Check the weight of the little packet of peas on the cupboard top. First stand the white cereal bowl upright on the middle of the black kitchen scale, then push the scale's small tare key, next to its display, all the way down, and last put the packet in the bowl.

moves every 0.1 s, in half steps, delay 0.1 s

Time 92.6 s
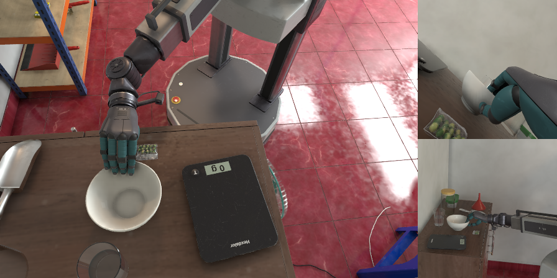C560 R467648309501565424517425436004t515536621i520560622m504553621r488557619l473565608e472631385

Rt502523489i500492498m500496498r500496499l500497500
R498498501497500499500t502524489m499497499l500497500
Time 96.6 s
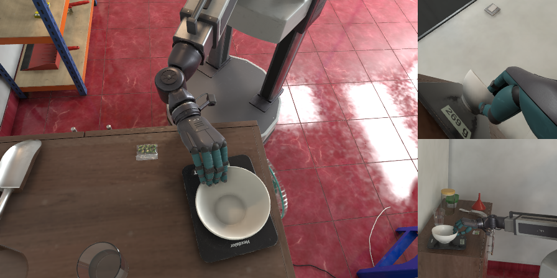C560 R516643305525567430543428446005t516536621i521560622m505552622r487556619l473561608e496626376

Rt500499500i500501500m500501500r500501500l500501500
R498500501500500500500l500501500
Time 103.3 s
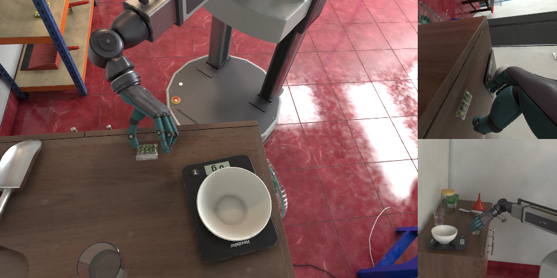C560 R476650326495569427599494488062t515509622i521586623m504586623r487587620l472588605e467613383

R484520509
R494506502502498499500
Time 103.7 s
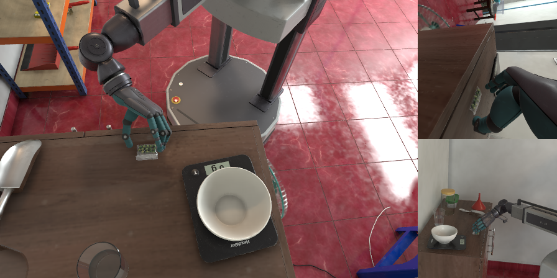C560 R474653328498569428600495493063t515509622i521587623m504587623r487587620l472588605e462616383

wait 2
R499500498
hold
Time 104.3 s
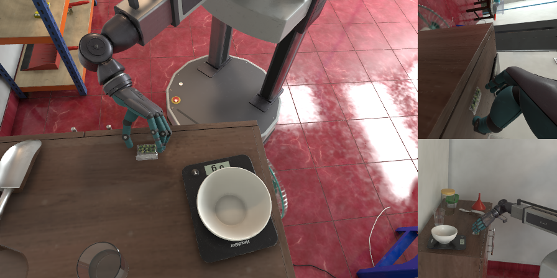C560 R474653327498569428600495493063t515509622i521587623m504587623r487587620l472588605e462616382

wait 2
R497502499t500503500i500499500m500497500r500497500l500497501
R499508498i500498500
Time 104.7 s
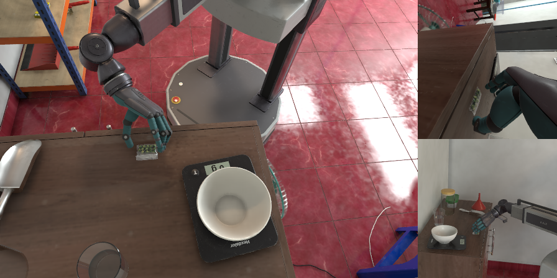C560 R474653328498569428600495493063t515509622i521587623m504587623r487587620l472588605e462616382

R500510500t500503500r500497500
R498512501t500501500i500502500
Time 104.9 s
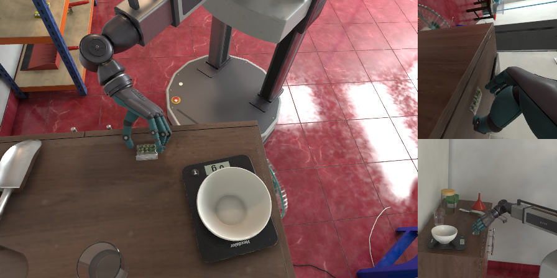C560 R474654327498569428600495493059t515510622i521585623m504585623r487585620l472586605e462617382

R498512501t500508499i500498500m500497499
R498512501t499500500i500499500m500499500
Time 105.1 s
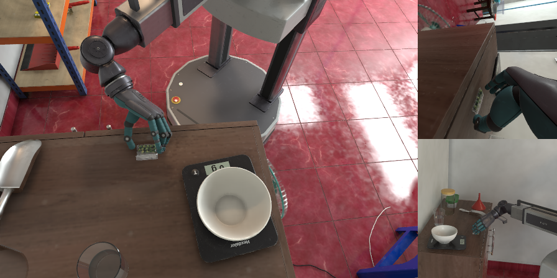C560 R474655327498569428600495493058t515511622i521585623m504584623r487584620l472585606e462618382

R498510501t500502500i500499500m500499500
R497510499t501509499i500495501m500496500r500496500l500497501
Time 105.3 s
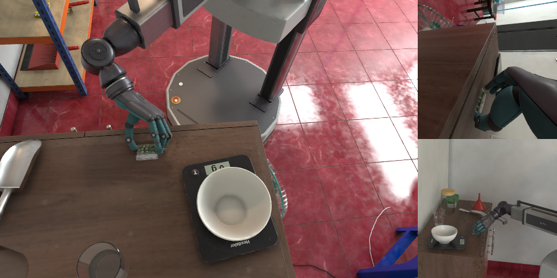C560 R474656328498569428600495493053t515515622i521584623m504582623r487584620l472585606e462619382

R497500499t501497500i500499500m500501500r500499500l500499500
Rt503496500
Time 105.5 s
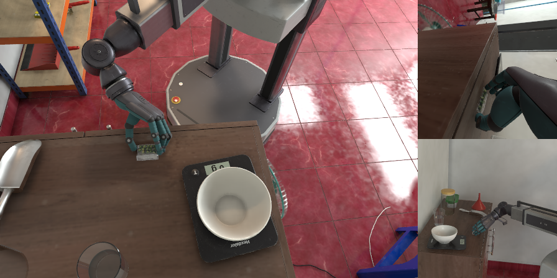C560 R474657328498569428600495493052t513515622i520584623m504582623r487583620l472584606e462619382

Rt502493500i501500499r500502500l500502500
Rt502495500
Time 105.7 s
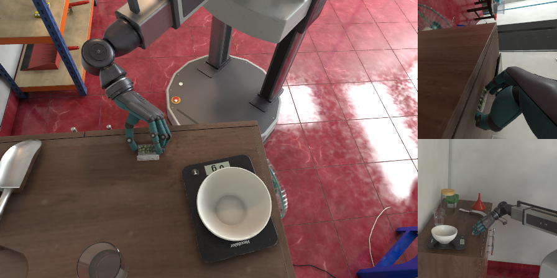C560 R474657328498569428600495493052t514515622i520583624m504582623r487582620l472584606e462619382

Rt502496501
hold
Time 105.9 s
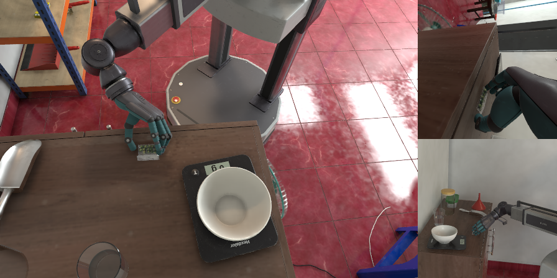C560 R474657328498569428600495493055t514513621i521583623m504583623r487583620l472585606e462619382

Ri500497501m500499500r500499500l500499500
R497500499500500500500t501502500i500494500m500495500r500496500l500495501
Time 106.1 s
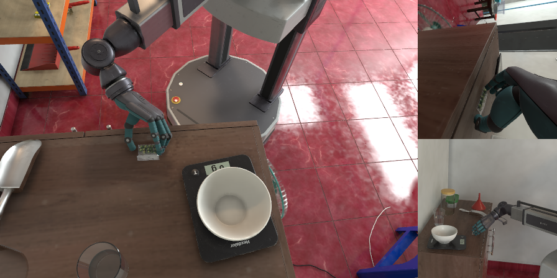C560 R474656328498569428600495493056t514512622i521582623m504583623r487583620l472585606e462619382

R499498498t501505500i500494500l500496501
Ri500499500m500495500r500495500l500499500
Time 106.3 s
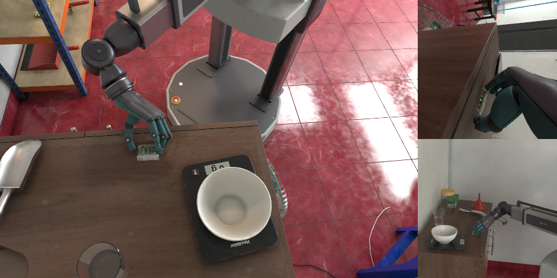C560 R474656328498569428600495493054t514512622i521580623m504582623r487582620l472583606e462619382

Ri500498500m500495500r500495500l500499500
R498500501t500502500i500495500m500495500r500495500l500498500
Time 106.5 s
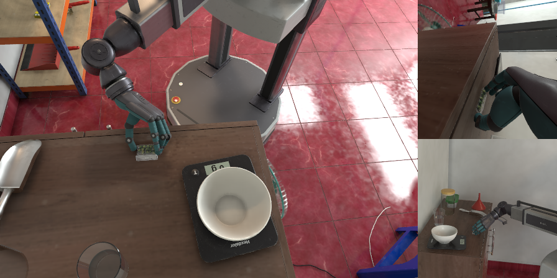C560 R474656327498569428600495493047t515515622i521577623m504578623r487580620l472581606e462619382

Rt500502500i500495500m500495500r500494500l500499500
Rt500503500i500495500m500495500r500494500l500497501
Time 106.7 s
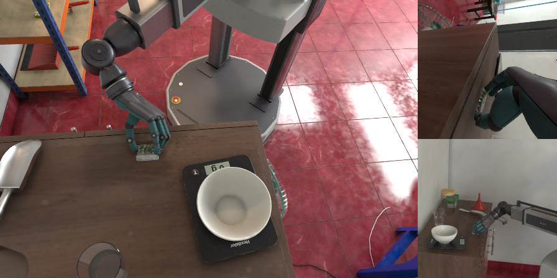C560 R474656327498569428600495493044t515516622i521576623m504575623r487576620l472580606e462619382

Rt500504500i500494500m500495500r500494500l500494501
Rt500505500i500494500m500495500r500494500l500491501
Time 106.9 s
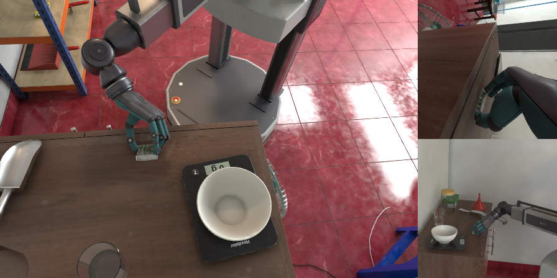C560 R474656327498569428600495493040t515517622i521573623m504572623r487572620l472580607e462619382

Rt500505500i500493500m499495500r500494500l500490501
Rt500506500i500493500m499495500r500494500l500492500
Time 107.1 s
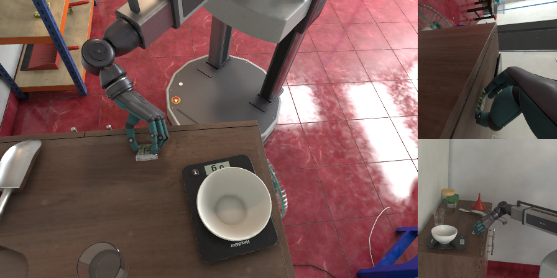C560 R474656327498569428600495493035t515520622i521570623m505569623r487569620l472574607e462619382

Rt500506500i500492499m500495500r500494500l500494500
Rt500506500i500492499m500495500r500494500l501498500
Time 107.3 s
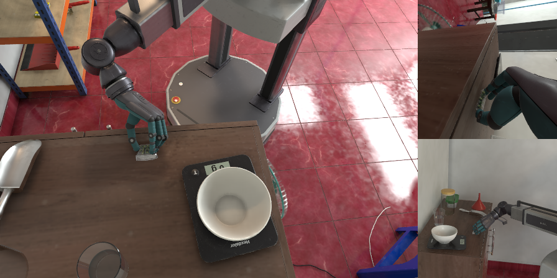C560 R474656327498569428600495493029t515522623i521567623m504566623r487565620l472569608e462619382

Rt500507499m500495500r500494500l500496500
Rt500507499m500495500r500494500l500495500
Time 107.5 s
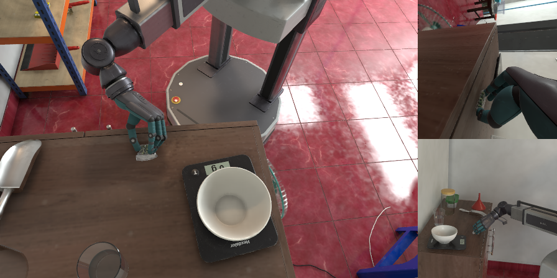C560 R474656327498569428600495493023t515525623i521563623m504563623r487561620l472566608e462619382

Rt500507499i500495499m500495500r500494500l500494500
Rt500506500i500495499m500495500r500494500l500494500
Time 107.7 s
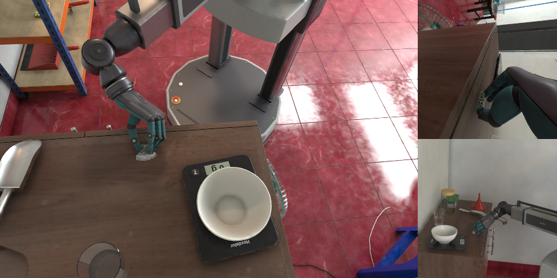C560 R474656327498569428600495493016t515528622i521561622m504560623r487558620l472563608e462619382

Rt500506500m500495500r500494500l500494499
Rt501506500i500495499m500495500r500494500l500494499
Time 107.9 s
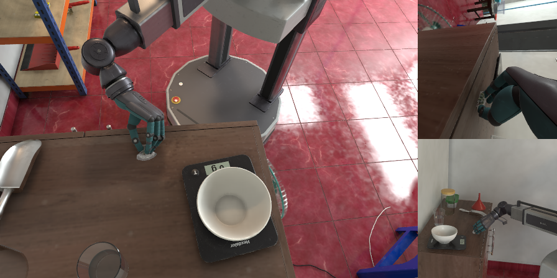C560 R474656327498569428600495493011t514531622i521558622m504557623r487554620l472560608e462619382

Rt501507500m500494500
Rt501507500i500496499m500494500l500499500
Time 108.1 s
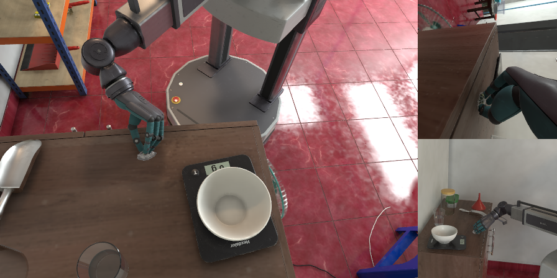C560 R474656327498569428600495493006t514534623i521556622m504554623r487550620l472556607e462619382

Rt501507500i500496499m500495500
Rt501508499i500496499
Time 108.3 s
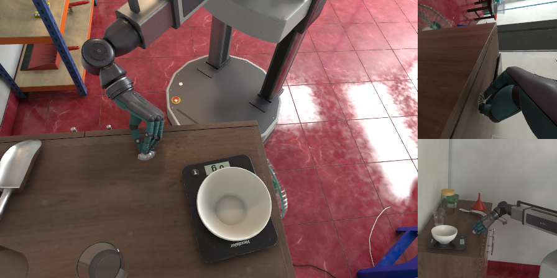C560 R474656327498569428600495493001t514536623i521555621m504550623r487548620l472554607e462619382

Rt501509499i500495499l500497499
Rt501505498l500495499
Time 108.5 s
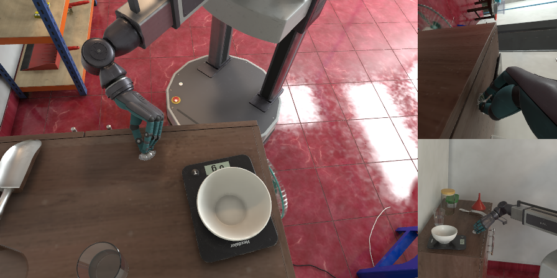C560 R474656328498569428600495493000t514538624i521554621m504548623r487548620l472555607e462619382

Rt501506498i500499500
Rt502511496i499497499m501497498
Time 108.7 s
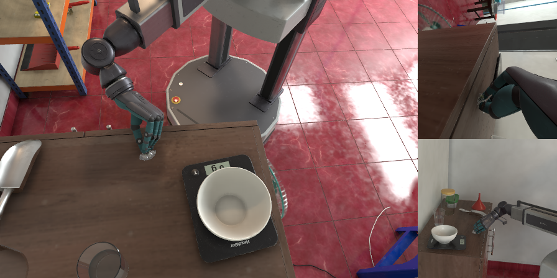C560 R474656328498569428600495493000t514538624i522554621m504548624r487548620l472552606e462619382

Rt502515494i499494498m501496498
hold
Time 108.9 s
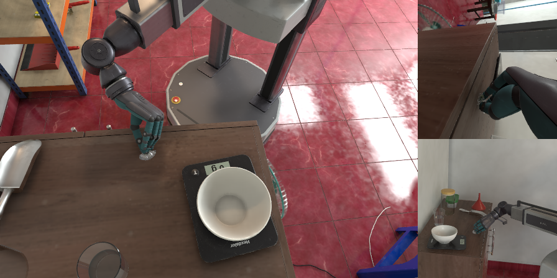C560 R474656328498569428600495493000t514538624i521555621m504548624r487548620l472550606e462619382

R499480498
R502448495503500501500t502514495
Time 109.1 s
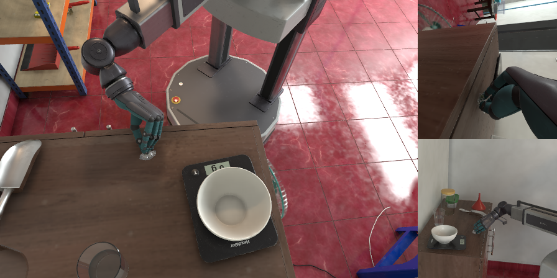C560 R474656328498569428600495493000t514539623i521555621m504549624r487548620l472550606e462619382

R509424490
R519408483504498500500
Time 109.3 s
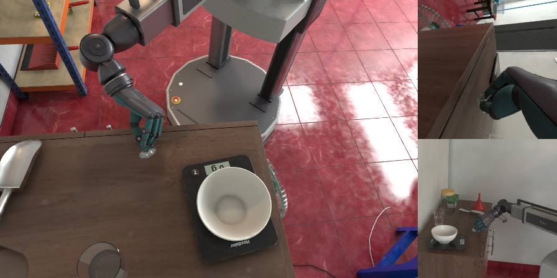C560 R474651327497570428600496492000t514540623i521555621m504549624r487548620l472550606e462614382

R534410473506498500500
R551422461507498501500
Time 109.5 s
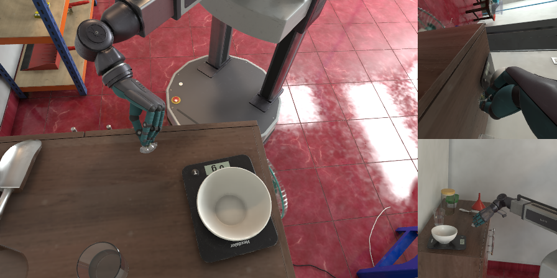C560 R476641325498571430600496493000t514540623i521555621m504549624r487548620l472550606e464605380

R565436449507498501500
R574458443507498501500
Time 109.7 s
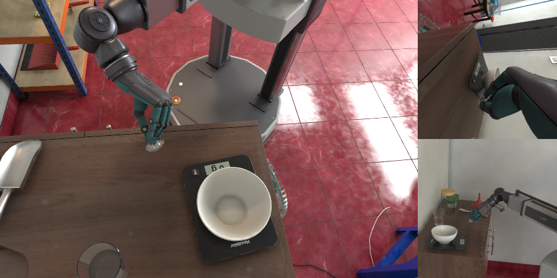C560 R482632321498573432600497494000t514540623i521555621m504549624r487548620l472550606e469597375

R579476439507498501500
R581490440507498501500
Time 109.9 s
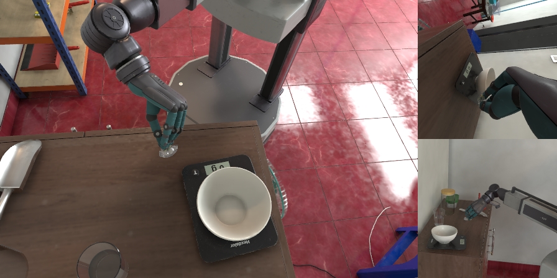C560 R490627315497575434600498494000t514540623i521555621m504549624r487548620l472550606e475592368

R582502437507498501500
R579512439509498501500
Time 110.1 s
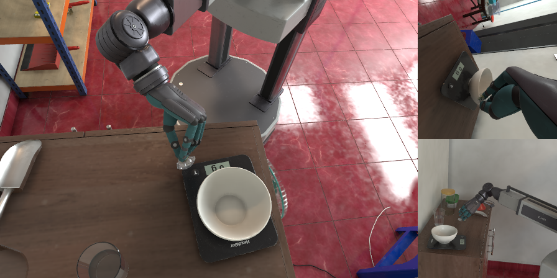C560 R500626308497577437600499495000t514540623i521555621m504549624r487548620l472550606e483590361

R572524444509498501500
R565538447509498501500
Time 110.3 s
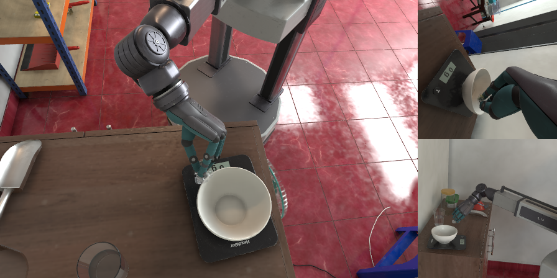C560 R508627302497580440600500495000t514540623i521555621m504549624r487548620l472550606e490590353

R552548454506498500500
R537552465504498500500
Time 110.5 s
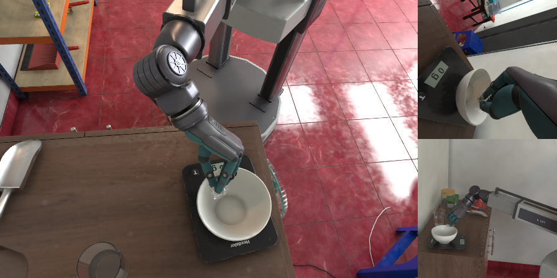C560 R516631296497582443600501496000t514540623i521555621m504549624r487548620l472550606e496592346

R522554476504498500500
R513552484504498500500
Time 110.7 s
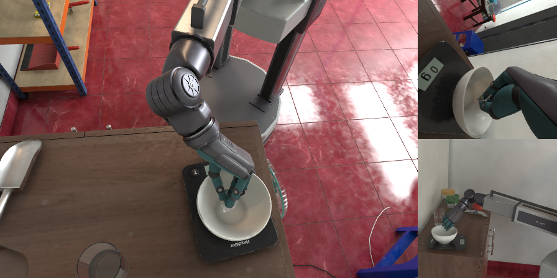C560 R520637291497583444600501497000t514540623i521555621m504549624r487548620l472550606e500596341

R504546490504498500500
R501536493
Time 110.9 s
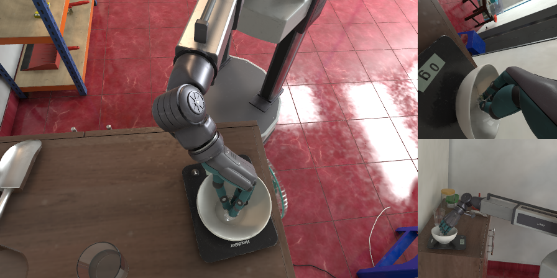C560 R522643289497584446600501497000t514540623i521555621m504549624r487548620l472550606e501601338

R500524496
hold
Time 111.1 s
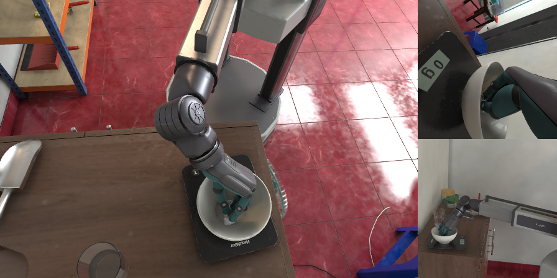C560 R523647288498585447600502498000t514540623i521555621m504548624r487548620l472550606e501604336

hold
hold
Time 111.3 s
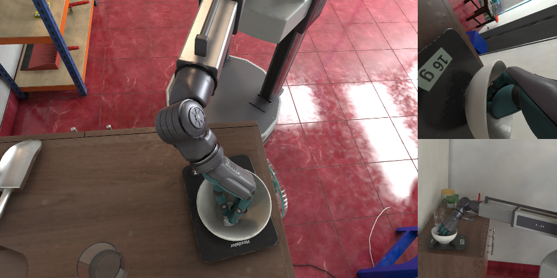C560 R523648288498585447600502498000t514540623i521555621m504548624r487548620l472550606e501605336

hold
hold
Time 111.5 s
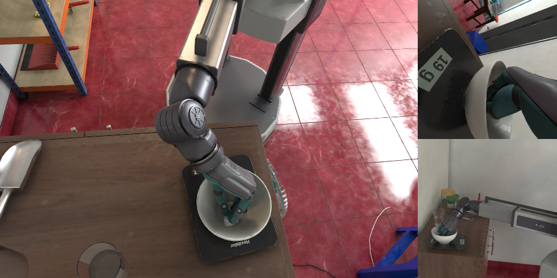C560 R523648288498585447600502498000t514540623i521555621m504548624r487548620l472550606e501605336

R496498502
hold
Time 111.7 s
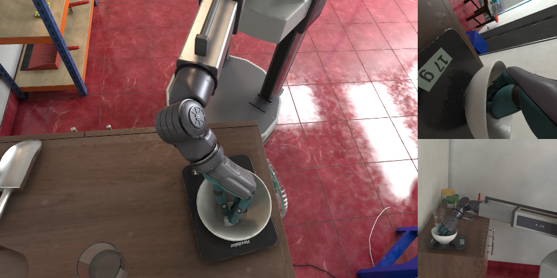C560 R523648288498585447600502498000t514540623i521555621m504548624r487548620l472550606e501605336

hold
hold
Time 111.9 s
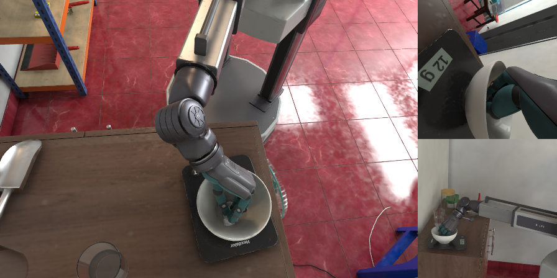C560 R522648288498585447600502498000t514540623i521555621m504548624r487548620l472550606e501605336

Rt502508497i500498500m500502500r499504501l499504501
R498498501t501490500i500514502m499519502r498521503l497518502
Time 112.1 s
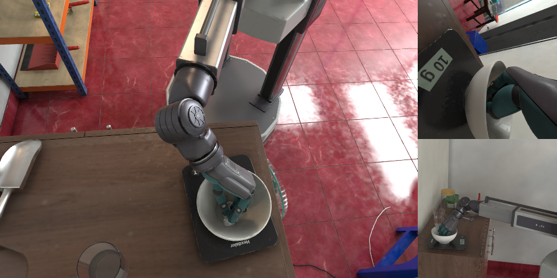C560 R522648288498585447600502498000t514540623i521555621m504548624r487548620l472550606e501605336

R498496501t501471500i500529502m499533501r498533502l498533500
Rt501464500m500534500r500532499l500532498
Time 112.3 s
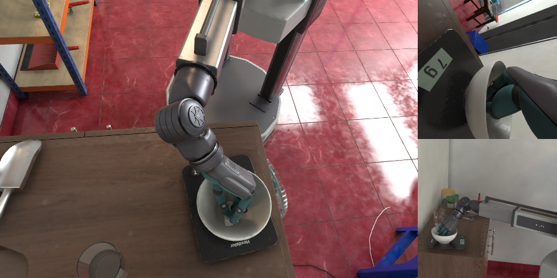C560 R522648288498585447600502498000t514541622i522558622m504553624r486554621l470555607e501605336

R497496499i500522499m500521498r502521498l503523496
R498492501m500513498r502507498l503511497
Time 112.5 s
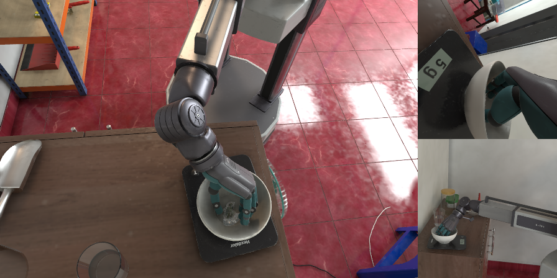C560 R522648288498585447600502498045t515518624i521579624m504577625r485578622l469579607e501605336

R498472505t501492499i500507499r501507498l502506498
R498450510496502500500t501494499i500505499m500504499
